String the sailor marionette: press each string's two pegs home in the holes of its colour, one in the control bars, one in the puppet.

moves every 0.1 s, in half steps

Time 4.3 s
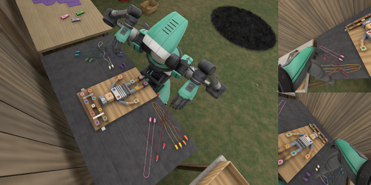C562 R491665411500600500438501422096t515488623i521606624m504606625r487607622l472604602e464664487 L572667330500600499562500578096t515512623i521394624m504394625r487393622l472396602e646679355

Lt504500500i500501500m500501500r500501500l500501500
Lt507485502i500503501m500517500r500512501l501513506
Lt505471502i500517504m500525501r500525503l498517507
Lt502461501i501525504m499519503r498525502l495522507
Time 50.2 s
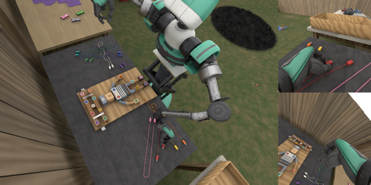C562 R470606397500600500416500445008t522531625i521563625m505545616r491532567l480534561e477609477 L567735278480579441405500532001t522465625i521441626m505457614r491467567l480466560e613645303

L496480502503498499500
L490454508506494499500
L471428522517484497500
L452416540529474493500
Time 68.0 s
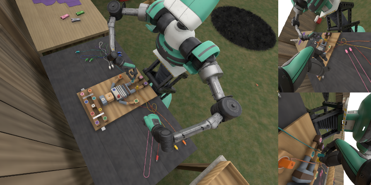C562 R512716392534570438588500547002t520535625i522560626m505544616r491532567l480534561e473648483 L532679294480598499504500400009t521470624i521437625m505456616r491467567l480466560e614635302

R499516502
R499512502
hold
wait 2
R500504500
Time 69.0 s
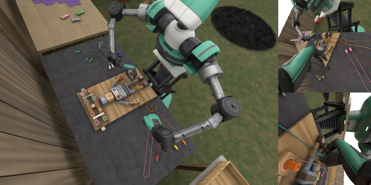C562 R511719392534570438588500547002t520535625i522560626m505544616r491532567l480534561e473650483 L532679294480598499504500400009t521470624i521437625m505456616r491467567l480466560e614635302

R496508502
hold
hold
hold
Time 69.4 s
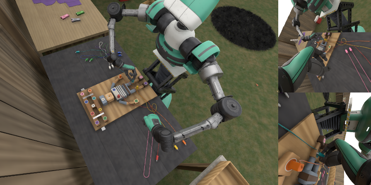C562 R511721392534570438588500547002t520535625i522560626m505544616r491532567l480534561e473650483 L532679294480598499504500400009t521470624i521437625m505456616r491467567l480466560e614635302

hold
hold
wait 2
R500492500
R500486500
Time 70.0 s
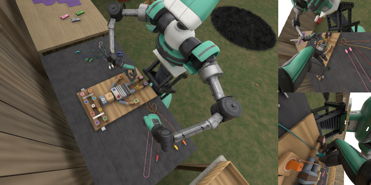C562 R511720392534570438588500547002t520535625i522560626m505544616r491532567l480534561e473650483 L532679294480598499504500400009t521470624i521437625m505456616r491467567l480466560e614635302

R500482500
R500482500
hold
hold
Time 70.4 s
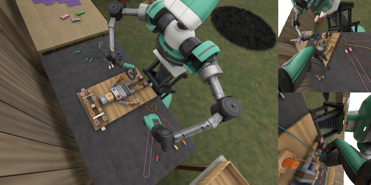C562 R511717392534570438588500547002t520535625i522560626m505544616r491532567l480534561e473649484 L532679294480598499504500400009t521470624i521437625m505456616r491467567l480466560e614635302

hold
hold
R496480507502502501500
R489462517503504502500
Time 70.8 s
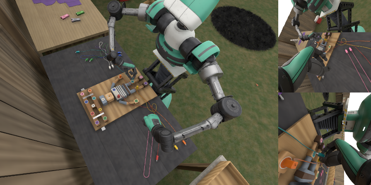C562 R510715393533571438589500546002t520535625i522560626m505544616r491532567l480534561e473648484 L532679294480598499504500400009t521470624i521437625m505456616r491467567l480466560e614635302

R474456540513514506500
R460466565526524512500
R445480583536534514500
R437492592542538513500
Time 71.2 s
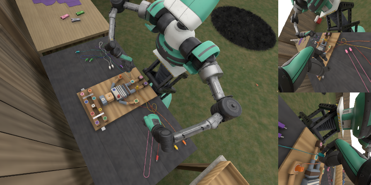C562 R501710406517583447595500530002t520535625i522560626m505544616r491532567l480534561e477641496 L532679294480598499504500400009t521470624i521437625m505456616r491467567l480466560e614635302

R433504595544542510500e534476568
R434514593545542508500e532482557
R434528589544540505500e524488540
R437544585545540501500
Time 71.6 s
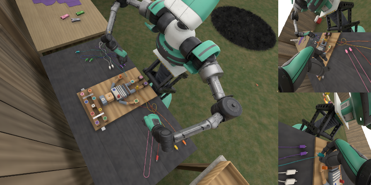C562 R489713424502595469600499505002t520535625i522560626m505544616r491532567l480535561e483638508 L532679294480598499504500400009t521470624i521437625m505456616r491467567l480466560e614635303

R436554580546540499500
R440562576545540496500
R448558564539534495500
R458548553530528494500
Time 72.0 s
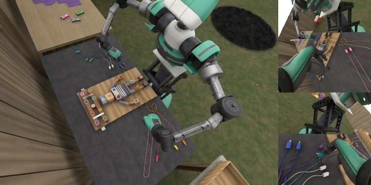C562 R476726441501600501597499476002t520535625i522560626m505544616r491532567l480535561e483640509 L532679294480598499504500400009t521470624i521437625m505456616r491467567l480466560e614635302

R469534540519518496500
R479526529511510498500
R488524514504504501500
R495524504
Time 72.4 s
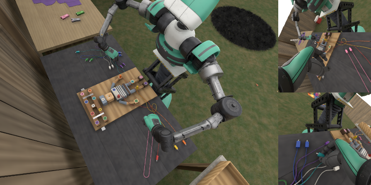C562 R472731447503600508595500469002t520535625i522560626m505544616r491532567l480535561e483641507 L532679294480598499504500400009t521470624i521437625m505456616r491467567l480466560e614635302

R500520500
R500514500
R500508500500500500500
hold
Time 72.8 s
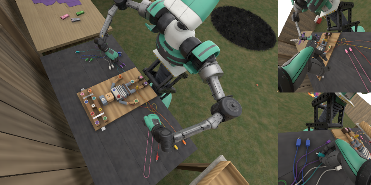C562 R472734447503600508595500469002t520535625i522560626m505544616r491532567l480535561e482642506 L532679294480598499504500400009t521470624i521437625m505456616r491467567l480466560e614635303

hold
hold
Rt505493499i500504500
Rt508494499
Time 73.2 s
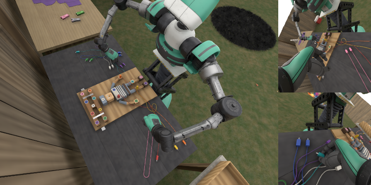C562 R472734447503600508595500469005t523533624i522561626m505544616r491532567l480535561e482642506 L532679294480598499504500400009t521470624i521437625m505456616r491467567l480466560e614635303

Rt508494499i500504500
Rt500496500
Rt495499501i499500500
Rt494501501
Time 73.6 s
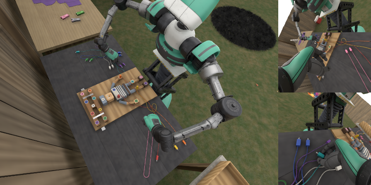C562 R472734447503600508595500469011t524528625i521564626m505544616r491532567l480535561e482642506 L532679294480598499504500400009t521470624i521437625m505456616r491467567l480466560e614635302

Rt496502500
Rt498502500
hold
hold
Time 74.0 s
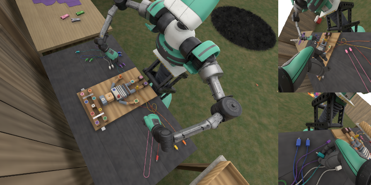C562 R472734447503600508595500469009t522530625i521564626m505544616r491532567l480535561e482642506 L532679294480598499504500400009t521470624i521437625m505456616r491467567l480466560e614635302

hold
hold
R502482497503500499500
R504464493507500497500
R502460489522500493500
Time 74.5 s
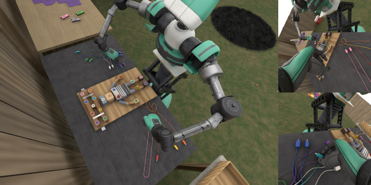C562 R473731446503599510595500469009t522530625i521564626m505544616r491532567l480535561e482641506 L532679294480598499504500400009t521470624i521437625m505456616r491467567l480466560e614635303

R499468487538500489500
R493476478551500484500e455492405
R490482475555500481500
R489494476552500484500
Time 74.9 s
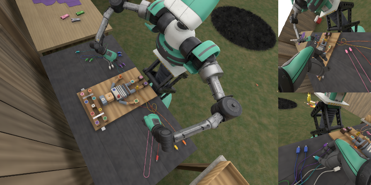C562 R472725444513591539595500469008t522530625i521564626m505544616r491532567l480535561e474640491 L532679294480598499504500400009t521470624i521437625m505456616r491467567l480466560e614635303

R493510481542500487500
R494518484527500492500
R494520487515500495500
R496512492
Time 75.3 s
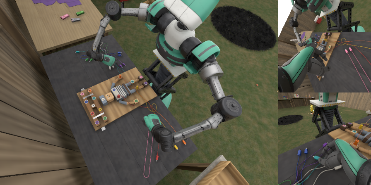C562 R471727441519579558595500469008t522530625i521564626m505544616r491532567l480535561e472644475 L532679294480598499504500400009t521470624i521437625m505456616r491467567l480466560e614635302

hold
R500500500500500500500
hold
hold
R501484506489500505500
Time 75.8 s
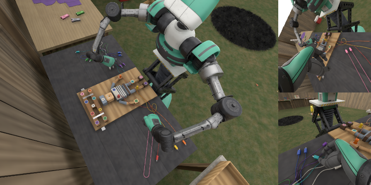C562 R470728441519579558595500469008t522530625i521564626m505544616r491532567l480535561e471645474 L532679294480598499504500400009t521470624i521437625m505456616r491467567l480466560e614635303

R502466511477502509500
R503446517462504514500
R506438520451506516500
R507448526442506519500
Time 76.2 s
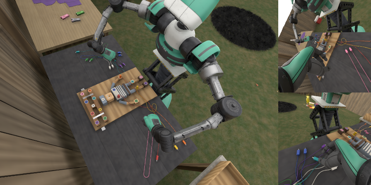C562 R471720442513591539594501467008t522530625i521564626m505544616r491532567l480535561e475638492 L532679294480598499504500400009t521470624i521437625m505456616r491467567l480466560e614635302

R509472530441506521500
R507508529447506518500
R506532523457504515500
R503540517472502510500
